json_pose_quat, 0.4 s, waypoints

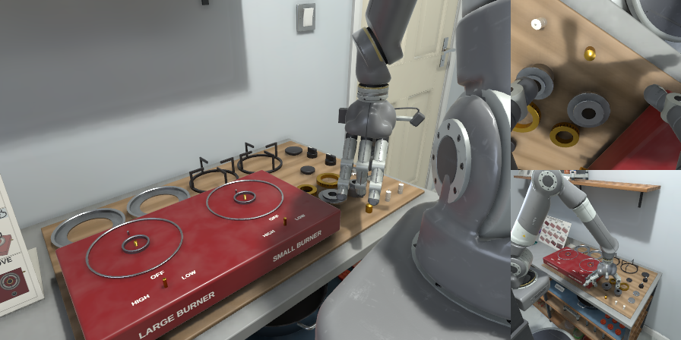R 353 -335 929, 0 0 -100, -34 94 0, 107, tips 0 -71 176, 30 124 157, 0 60 178, -30 123 158. Base. Camera 47 322 1289, 64 -64 -43, -73 -68 -6
{"arm": {"position": [0.353, -0.335, 0.929], "rotation": [0.000, -0.175, 0.985, 0.002], "gripper": 0.107, "thumb": [0.000, -0.071, 0.176], "index": [0.030, 0.124, 0.157], "middle": [0.000, 0.060, 0.178], "ring": [-0.030, 0.123, 0.158]}, "base": [0.000, 0.000, 0.000]}

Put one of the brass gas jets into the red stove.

{"arm": {"position": [0.343, -0.350, 0.911], "rotation": [0.001, -0.196, 0.981, -0.001], "gripper": 0.078, "thumb": [0.000, -0.057, 0.176], "index": [0.030, 0.125, 0.156], "middle": [0.000, 0.041, 0.178], "ring": [-0.030, 0.125, 0.157]}, "base": [0.000, 0.000, -0.001]}
